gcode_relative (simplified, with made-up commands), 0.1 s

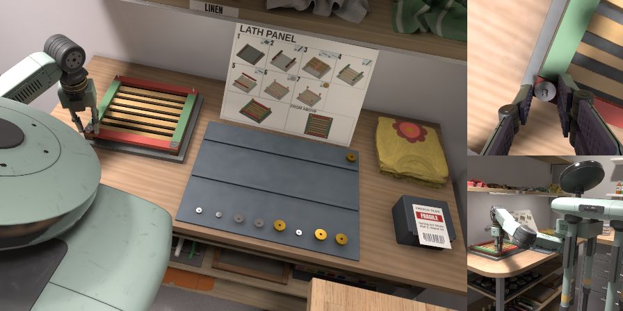R 567 238 871, 0 0 -100, 48 -87 0, 30. Base. Camera -45 -306 1682, 62 12 -77, 28 -96 8

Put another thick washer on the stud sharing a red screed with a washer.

G91 G1 X0.0 Y0.0 Z0.0 A0.0 B0.0 C0.0 S13.5
